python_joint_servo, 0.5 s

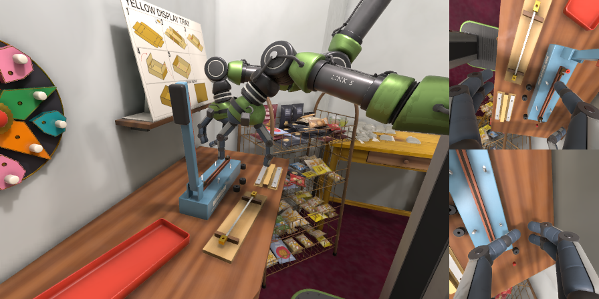R joints -17 21 73 12 -109 21, 594 -49 137, 38 7 -92, 93 -8 37, 12, tips 0 -14 144, 12 15 145, -12 14 145. L joints -24 -12 117 -21 -70 -147, 425 108 167, 0 0 -100, 99 13 0, 101, tips 0 59 146, 12 -58 147, -12 -58 147. Torso joints 826. Base. Camera 296 620 382, 31 -88 -35, -94 -34 2
right.servo_j([-0.294, 0.368, 1.281, 0.202, -1.910, 0.363])
right.gripper.move(0.012)
right.move_thumb(0.000, -0.014, 0.144)
right.move_index(0.012, 0.015, 0.145)
right.move_middle(-0.012, 0.014, 0.145)
left.servo_j([-0.424, -0.215, 2.033, -0.370, -1.217, -2.567])
left.gripper.move(0.101)
left.move_thumb(0.000, 0.059, 0.146)
left.move_index(0.012, -0.058, 0.147)
left.move_middle(-0.012, -0.058, 0.147)
torso.move(0.826)
base.move(0.000, 0.000, 0.000)

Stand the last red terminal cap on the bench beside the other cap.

right.servo_j([-0.353, 0.322, 1.283, 0.600, -1.505, 1.241])
right.gripper.move(0.018)
right.move_thumb(0.000, -0.019, 0.146)
right.move_index(0.012, 0.017, 0.147)
right.move_middle(-0.012, 0.017, 0.147)
left.gripper.move(0.100)
